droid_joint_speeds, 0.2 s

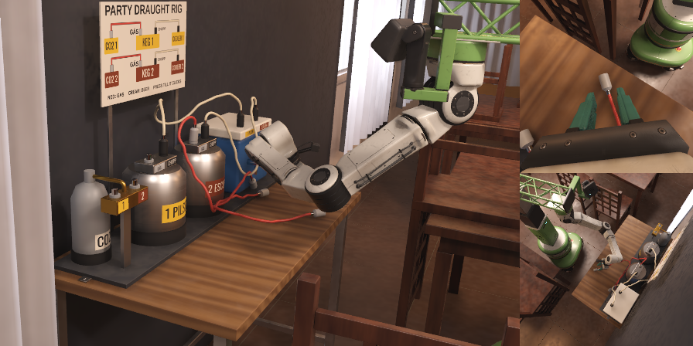R joints -27 50 79 88 -82 -100 -88, 669 -239 78, -47 -26 -85, -48 87 0, 38. Torso joints 426. Camera 591 1581 696, 12 -95 -29, -99 -14 6

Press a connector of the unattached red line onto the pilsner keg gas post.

[-0.15, -0.34, 0.15, 0.14, 0.31, 0.25, -0.28, 0.59, -0.001]
